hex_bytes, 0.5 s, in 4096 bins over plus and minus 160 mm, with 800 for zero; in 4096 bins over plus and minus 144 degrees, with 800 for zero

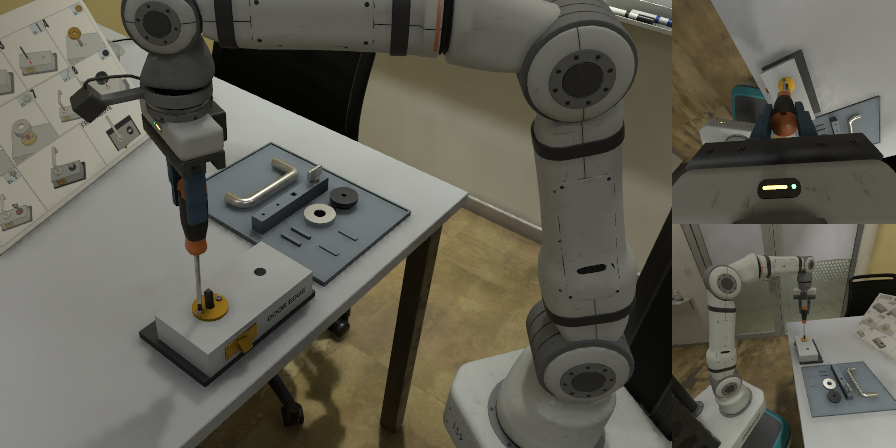R -141 451 591, 0 100 0, -55 0 84, 31. Base. Camera 691, 3 62 78, 100 -5 0

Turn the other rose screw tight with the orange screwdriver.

8028027B48028005C1CE2800800800
